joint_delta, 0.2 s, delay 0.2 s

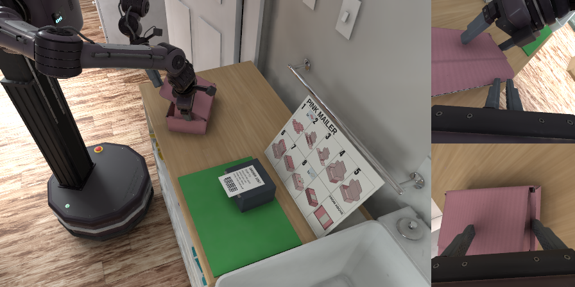R joints 96 30 -118 83 -43 23 -30, 542 -60 101, -1 44 -90, 1 -90 -44, 98. L joints 98 33 -119 128 -25 -39 -28, 427 -44 165, 53 -52 -67, -31 -85 42, 9. Torso joints 749. Base. Camera 784 -930 885, -12 66 -74, 98 17 0

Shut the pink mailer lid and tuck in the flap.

R480503497489523503485502 L463480449453594493429501 T498 B500500500
